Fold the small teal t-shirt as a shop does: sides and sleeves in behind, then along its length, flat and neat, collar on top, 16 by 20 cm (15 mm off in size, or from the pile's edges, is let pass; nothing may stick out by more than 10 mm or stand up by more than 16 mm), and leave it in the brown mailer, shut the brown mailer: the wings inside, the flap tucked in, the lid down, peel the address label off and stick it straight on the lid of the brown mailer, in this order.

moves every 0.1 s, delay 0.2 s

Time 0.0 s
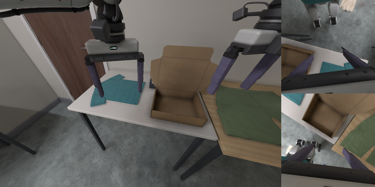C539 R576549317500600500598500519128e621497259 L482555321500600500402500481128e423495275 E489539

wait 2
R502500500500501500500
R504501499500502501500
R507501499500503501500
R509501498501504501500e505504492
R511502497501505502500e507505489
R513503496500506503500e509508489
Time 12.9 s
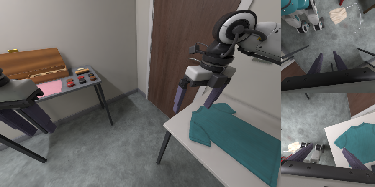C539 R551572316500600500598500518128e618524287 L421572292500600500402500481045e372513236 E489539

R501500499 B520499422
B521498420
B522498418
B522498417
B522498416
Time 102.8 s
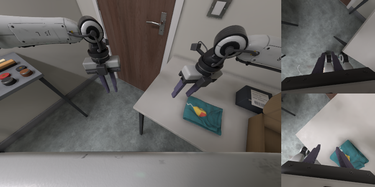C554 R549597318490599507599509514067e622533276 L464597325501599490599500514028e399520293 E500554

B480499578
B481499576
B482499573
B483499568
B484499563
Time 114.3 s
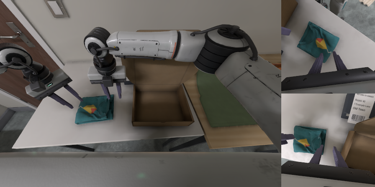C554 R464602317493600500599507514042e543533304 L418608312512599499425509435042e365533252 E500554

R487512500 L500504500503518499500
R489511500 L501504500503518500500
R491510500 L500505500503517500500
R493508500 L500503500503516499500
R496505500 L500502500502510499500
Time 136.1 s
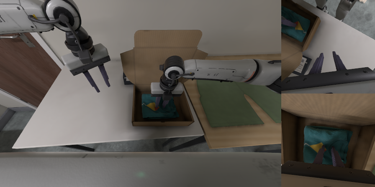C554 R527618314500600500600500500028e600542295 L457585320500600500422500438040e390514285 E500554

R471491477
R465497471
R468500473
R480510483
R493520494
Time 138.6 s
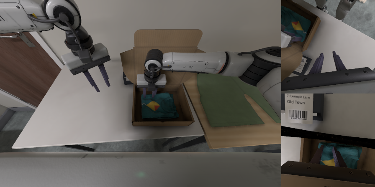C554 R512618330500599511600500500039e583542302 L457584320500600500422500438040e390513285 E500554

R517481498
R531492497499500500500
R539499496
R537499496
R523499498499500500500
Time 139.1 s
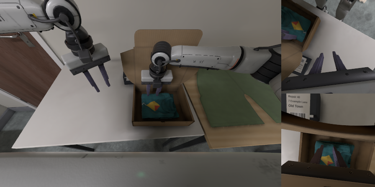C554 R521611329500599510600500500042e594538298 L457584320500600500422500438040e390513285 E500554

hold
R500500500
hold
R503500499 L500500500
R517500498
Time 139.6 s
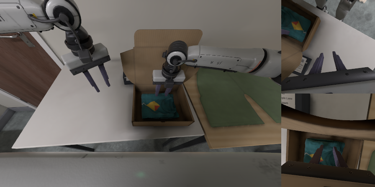C554 R529611329500600509600500500042e599538295 L457584320500600500422500438040e390513285 E500554

R529501498
R523510498
R508520499
R500520500
R499514500
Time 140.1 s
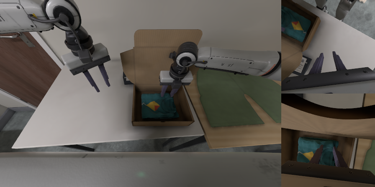C554 R537614328500600509600500500042e606540291 L457584320500600500422500438040e390513285 E500554

R500507500500500500497
R500500500500500500496
R500486500500500500509
R500476497
R500480484498500500500
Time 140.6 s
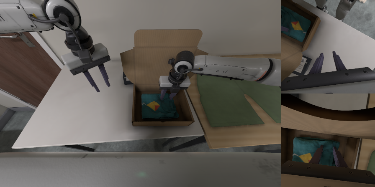C554 R537618328500600509600500500042e606540291 L457584320500600500422500438040e390513285 E500554

R500492469496500500500
R500498462496500500500
R500499461496500500500
R499499461496500500500e506498495
R499501463496500500500e505498496
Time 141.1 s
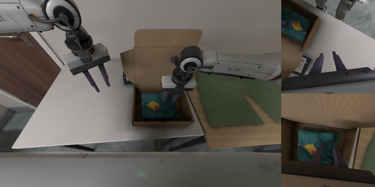C554 R537611314500600505600500500041e610538288 L457584320500600500422500438040e390513285 E500554

R500511477497500500500
R500521492
R500520499
R500514500
R500507501
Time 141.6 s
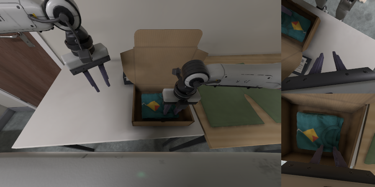C554 R537616302500600500600500500041e611541287 L457584320500600500422500438040e390513285 E500554

R500500501
R500486500
R502474503
R511473515
R521478527
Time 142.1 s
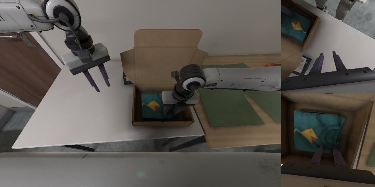C554 R537615302499600500600501500041e611539287 L457584320500600500422500438040e390513285 E500554

R526482533
R525483532
R516489520
hold
hold
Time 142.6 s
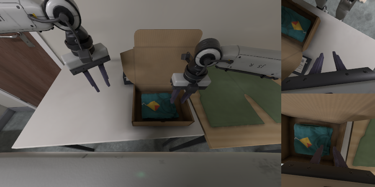C554 R548604316499600500600501500041e616535282 L457584320500600500422500438040e390513285 E500554

hold
hold
R483505490500500500474
R467509481
R460511477e476504521
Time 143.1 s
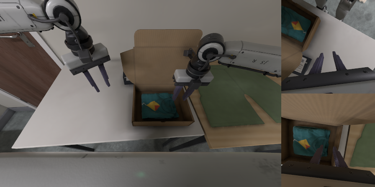C554 R546604315499600500600501500041e615535284 L457584320500600500422500438040e390513285 E500554

R460511476e472502522
R461511476
R464512478
R478518486
R493523495
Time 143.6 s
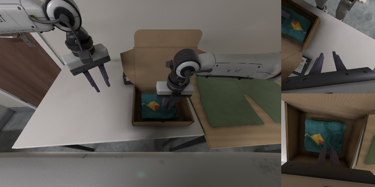C554 R527610304500600500600500501015e600538295 L457585320500600500422500438040e390513285 E500554

R500520500
R500514500500500500500
R500507500
R500500500
R500487500
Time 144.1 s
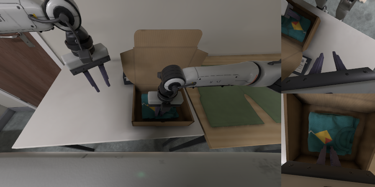C554 R523619302500600500600500500015e598543296 L457584320500600500422500438040e390513285 E500554

R500475504
R500479520502500500500
R500492537504500500500
R501498545504500500500
R500499546504500500500
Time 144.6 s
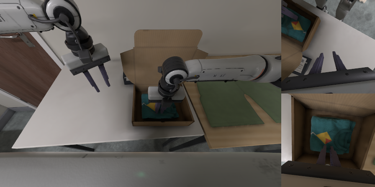C554 R523611310500600503600500500015e597539297 L457585320500600500422500438040e390513285 E500554

R500498546505500500500
R500500543505500500500
R500510527504500500500
R500520509
R500520500
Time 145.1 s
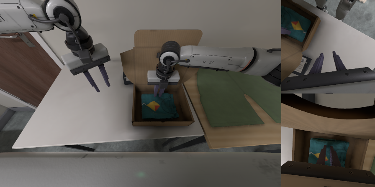C554 R523612332500600510600500500015e593539298 L457585320500600500422500438040e390513285 E500554

R500514499
R500507500
R500501500
R500488500
R500476497499500500500
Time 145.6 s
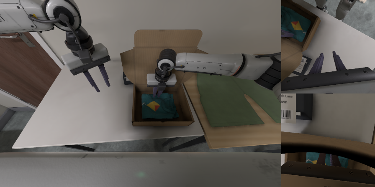C554 R523618332500599511600500500015e593542298 L457584320500600500422500438040e390513285 E500554

R500480484497500500500
R500491470494500500500
R501497464493500500500
R500500466494500500500e504497498
R500511478496500500500e501502499
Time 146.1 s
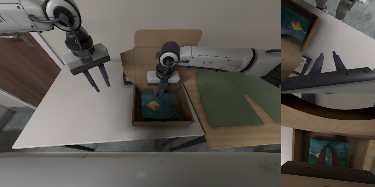C554 R523611321500600504600500500015e596539297 L457585320500600500422500438040e390513285 E500554

R500520492
R500521499
R500514501
R500507500
hold
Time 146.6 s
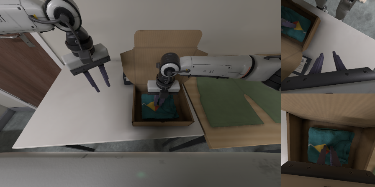C554 R523618316500600500600500500015e596542297 L457585320500600500422500438040e390514285 E500554

hold
R500494500
R501486500
R504478501
R509475501499500500509
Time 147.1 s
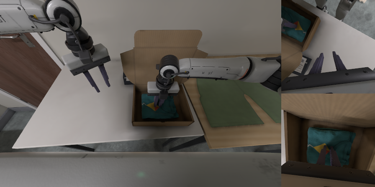C554 R523617316500600500600500500015e596541297 L457585320500600500422500438040e390514285 E500554

R520477503500496500500
R531483504500493500516
R535485504500491500500
R536486504500491500521
R536486504499491499500
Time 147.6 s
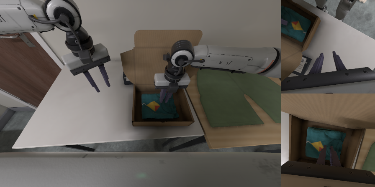C554 R536605317499600501600500509031e606535291 L457585320500600500422500438040e390514285 E500554

R534486504499491499500
R521492503
hold
hold
R499500500
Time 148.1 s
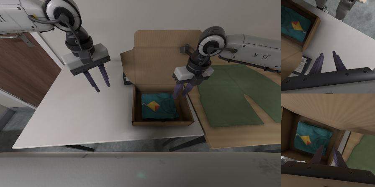C554 R549600319500600500598500521040e615533283 L457585320500600500422500438040e390514285 E500554

hold
hold
R502492499500507500500 L500494501500496500500
R505484498500515500500 L500488503500492500500
R506480497500518500500 L501485504500491500500
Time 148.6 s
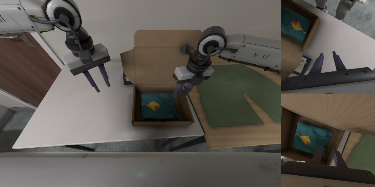C554 R549599319500600500599500517040e615533283 L457584320500600500423500436040e391513285 E500554

R507479497500518500500 L502484504499491500500
R508476498500518499500 L502483505499491500500e506489500
R508474498499518499500 L502481505500491500500
R509473498499518500500e504486494 L503481505500491501500
R509473498500518500500 L504480506499491501500
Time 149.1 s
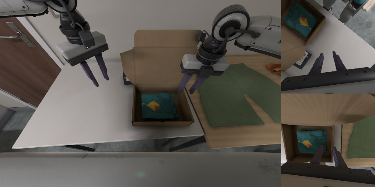C554 R553586317501600500598499483040e617528281 L458574323500600499435500424040e393508285 E500554

R510472499500518500500 L506480507500491500500
R511471500499518499500 L506480508500491500500
R511470501499518499500 L507480509500491500500
R511469502500518500500 L509480510500491500500
R512469504500518500500e500484495 L510481511500491500500
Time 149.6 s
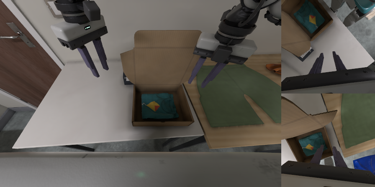C554 R559571317501600499587499450040e619521278 L461564327500600498449499414040e398503286 E500554

R512470506499518499500e498477494 L512482512500491500500
R512471509499518499500e496474494 L513484513500491500500
R512473512500517500500e495473493 L514486513500491500500
R512476516500517500500e493476496 L515488513500491500500
R510480520500518499500e489479501 L516490514500491500500
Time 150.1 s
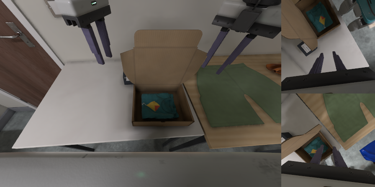C554 R565554321501600498565498424040e618509274 L467554333500600498465498406040e408498290 E500554

R508486525500518499500e486482505 L516493514500491500500
R506492528500518499500e485488509 L515495514500491501500
R504497528500518499500 L515497513500491501500
R502502527500518499500 L516499513500491500500
R500506525501518500500 L514501512500491500500
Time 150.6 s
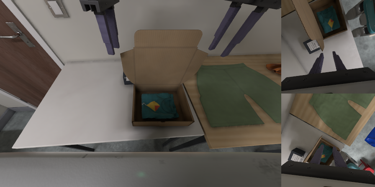C554 R569547334501600496536496407040e610501278 L476550340500600497482497402040e420497294 E500554

R499507523501518500500 L513501511500491500500
R499507520500517499500 L512501510500491500500
R499507517500516499500 L510502509500491500500
R499504511501510500500 L506502505
R500502504501504500500
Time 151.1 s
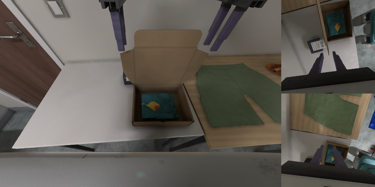C554 R569551346500600496503496400040e603502285 L483551346500600496499496400040e431498296 E500554

R500500500
hold
hold
hold
R497508495502500500494 L498507497502500500494
R494516491503500500478 L497515495504500500478
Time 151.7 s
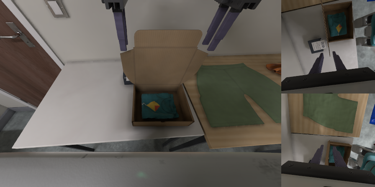C554 R569551347500600497500497400040e603502285 L483551347500600496500496400040e431498297 E500554

R496520493503500500500 L498520495
R499521498501500500480 L499522498501500500470
R500520501e504505499 L500521501e496505502
R500517501e502503500 L500517501
R500509499 L500509499
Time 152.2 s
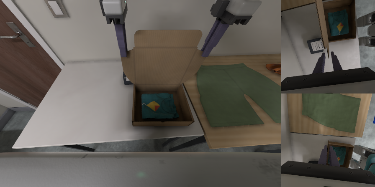C554 R567561345500600500500500400009e608506283 L482561345500600500500500400010e425500297 E500554

R500503499
hold
hold
R500500499500503500500 L500500499500496500500
R500500497500508500500 L500500497500491500500
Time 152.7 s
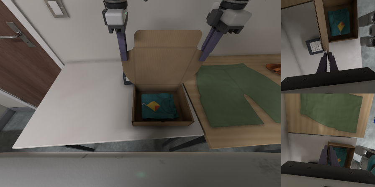C554 R567564345500600500500500400009e608506283 L482564345500600500500500400010e425501297 E500554

R500500496500512500500 L500500496500488500500
R500500495500515500500 L501500495500485499500
R499500494500517500500 L501500494500483499500
R498499494500518500500 L501499494500482500500
R498499494500518500500 L501499494500482500500
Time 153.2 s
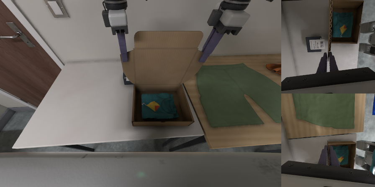C554 R567564342500600500473500404010e610506281 L483564342501600500527500404010e423499296 E500554

R497500494500518500500 L502500494500482500500
R496500494500518500500 L503500494499482500500
R495500494500519501500 L505499494500481500500
R494500494500519501500e500495497 L506499494500481500500e503492496
R494499495500518501500e499494497 L507499494500482499500e503492496
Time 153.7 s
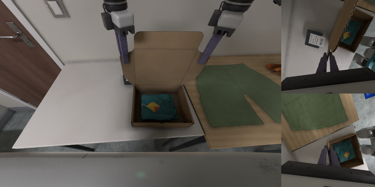C554 R566564339501600500445500417011e611505279 L483564340499600500556500417011e423497295 E500554

R493499496500518501500 L508500494500482499500
R492500496500519501500 L508500495500482499500
R492499496500519501500 L508500495500482499500
R492499496500518500500 L508499496500482499500
R492499496500517500500 L507499496500482499500
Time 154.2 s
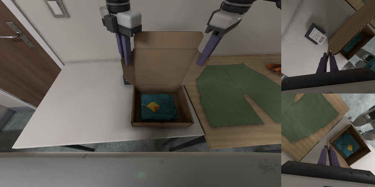C554 R563564336500600500417500444011e611503278 L486564337500600500582500443011e424494293 E500554

R493500497500516501500 L507500497500484499500
R494500498500513501500 L507500497500487500500
R495500499500510500500 L506500498500490500500
L504500499500494499500
hold
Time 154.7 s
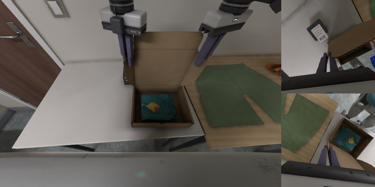C554 R561564335501600500406501465010e610502278 L488564335499600500594501466010e426492292 E500554

R497500500500500501500
hold
hold
R497500500500504500500 L504499500500496500500
R496500499500510500500 L505499499500491500500
R494499498500514501500e497494499 L506500498500486499500
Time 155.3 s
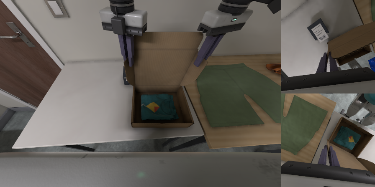C554 R561564335501600500405501469010e610501278 L488564335499600500595501469010e427492292 E500554

R493499498500517501500 L506500498500483499500
R493500498500518501500 L506499498500482499500
R494500499500518500500 L507499499501482500500
R493499499500518500500 L507500499500482500500
R493499499500518501500 L507500499500482499500e508494497
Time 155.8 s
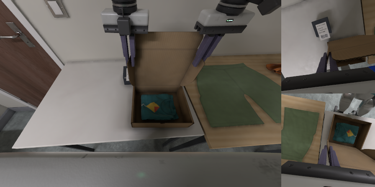C554 R559564334501600500400501499010e609499278 L490564334500600500600500500010e429490291 E500554

R493500500500518501500 L507500500500482499500
R494500500500518500500 L507500500500482500500
R494499501500519500500 L506500501500481500500
R493499501500519500500 L506500501500481499500
R493500501500517501500 L506500501501483499500
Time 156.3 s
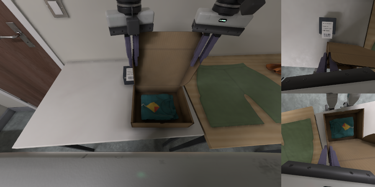C554 R556564334500600500406501533010e607497279 L493564334499600500594501534010e433487290 E500554

R494500501500516501500e495494500 L506500501501484500500
R495500502500514500500 L506500501500486500500
R496499502500512500500 L505500502500488500500
R497499501500508500500 L503500501500492500500
L502500501
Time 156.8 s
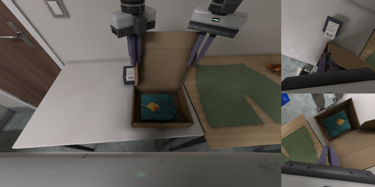C554 R554564334500600500419500559010e604495279 L495564335499600500581500559010e436486289 E500554

R498500500501501500500 L502500500500499499500
hold
hold
hold
R500500500500493501504 L500500500500508500504
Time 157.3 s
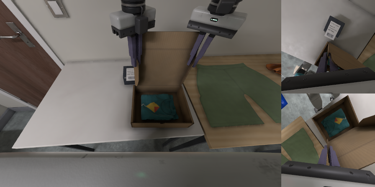C554 R553564334501600500421500562010e604495279 L495564335500600500578500562010e436486289 E500554

R502500499500486501510 L498500499500514500510
R503500499499483500500 L497500499500517500500
R503500499500483500512 L497500499500517500506
R502500498500485500500 L498500498500515500500
R501500497500487500500 L500500496500513500500
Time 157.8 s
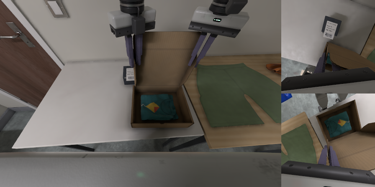C554 R555564334500600500410500543022e606496279 L494564334500600500590500543022e434487290 E500554

R500500497500488500500 L500499495500512500500
R500499496500488500504 L500499496500512499504
R500499496500488500500 L500500496500512500500
R500500497500488500500 L500500496500511500500
R500500498 L500500497500507500500
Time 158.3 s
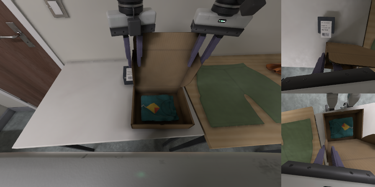C554 R555563332500600500402500520026e607498278 L494563332500600500598500521026e432488290 E500554

R500500499500498500500
hold
hold
R503500499499494500503 L497500499500506500503
R507500499499489500500 L494500499500511500500
R505500499500492500500 L495500499500508500500e496499499
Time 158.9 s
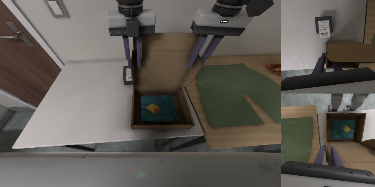C554 R555564332500600500401500512026e608498278 L493563332500600501599500513026e430488290 E500554

R502500499 L498500499500504500500e499498498
R501500494500494500500 L499500494500506500500
R501500490500490500500e505499494 L499500490499510500500
R500500492500493500500 L500499492500507500500
hold
